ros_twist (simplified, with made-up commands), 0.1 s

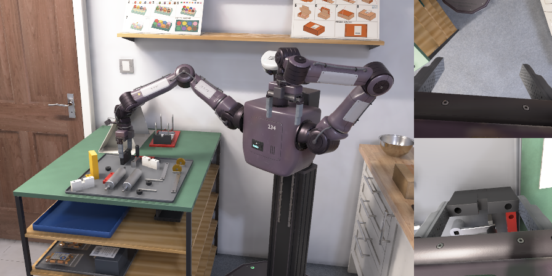R 382 -654 55, -1 0 -100, -83 -56 1, 96. L 259 164 384, 0 0 -100, 0 100 0, 110. Base. Camera 1413 961 779, -66 -67 -33, -72 70 2

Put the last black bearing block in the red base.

right_twist: {linear: {x: -0.001, y: -0.003, z: 0.030}, angular: {x: 0.00, y: 0.00, z: 0.00}}
right_gripper: {position: 0.086}
left_twist: {linear: {x: 0.000, y: 0.000, z: 0.000}, angular: {x: 0.00, y: 0.00, z: 0.00}}
left_gripper: {position: 0.110}
cmd_vel: {linear: {x: 0.000, y: 0.000}, angular: {z: 0.00}}
